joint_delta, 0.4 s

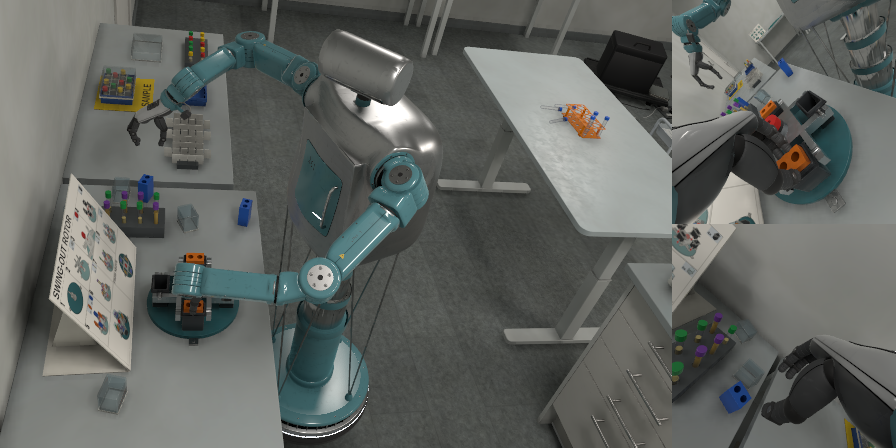R joints 41 80 -44 118 48 -69 63, 449 -424 202, 0 0 -100, 93 -36 0, 50, tips 15 14 125, 21 79 126, 4 79 125. L joints 61 22 -59 59 93 -83 -84, 500 125 95, 1 0 -100, 35 94 0, 25, tips 14 -27 124, 21 -67 125, 4 -68 125. Torso joints 406. Base. Camera 894 1137 1329, -46 -61 -64, -87 47 18

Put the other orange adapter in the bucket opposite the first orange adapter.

R500500500500500500500499t500500500i500500500m500500500 L501500500501500499501506t500503500i500496500m500496500 B500500500
